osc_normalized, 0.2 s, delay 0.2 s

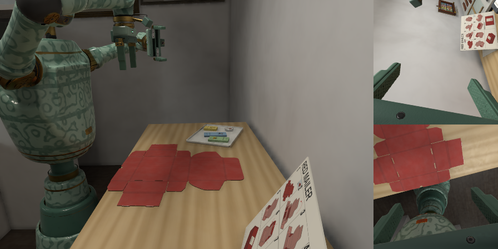R 391 -129 447, 0 0 -100, 0 -100 0, 110. L 483 55 516, 56 -83 -8, -3 8 -100, 110. Base. Camera 657 -991 490, -8 96 -29, 100 7 -3

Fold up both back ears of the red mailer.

[0.000, 0.000, 0.000, 0.000, 0.000, 0.000, -1.00, -0.004, 0.111, -0.287, -0.204, 0.608, 0.333, -1.00, 0.000, 0.000, 0.000]
